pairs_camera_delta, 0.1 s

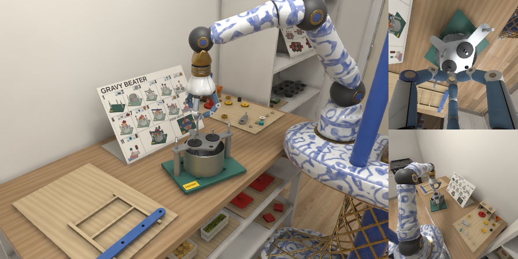R 21 -39 984, 0 88 48, 66 36 -66, 18, tips 0 -20 132, 14 7 132, -14 7 131. Base. Camera 1526, 0 -88 -47

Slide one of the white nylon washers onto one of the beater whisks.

position x=-18 y=+30 z=-8 rotation rx=-0.2 ry=-3.1 rz=-0.9 grip=-15 thumb thumb_x=+0 thumb_y=+8 thumb_z=-6 index index_x=-6 index_y=-5 index_z=-4 middle middle_x=+7 middle_y=-5 middle_z=-5 | base forward=+0 left=+0 turn_left=+0.0
